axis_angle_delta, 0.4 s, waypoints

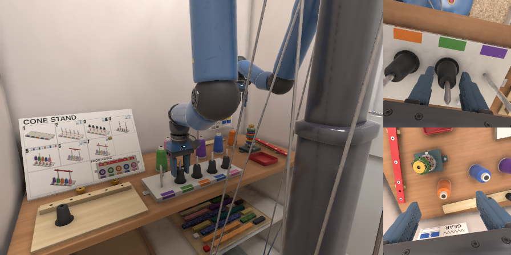R 502 -307 257, 0 0 -100, 0 100 0, 94. L 310 160 63, 0 0 -100, -1 100 0, 44. Base. Camera -324 498 424, 82 -51 -25, -52 -85 0

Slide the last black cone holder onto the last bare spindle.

right position: -0.1 0.0 0.0
left position: 0.0 0.0 3.9; rotation: -0.30 0.94 -0.14 0.6
base: 0.0 0.0 0.0
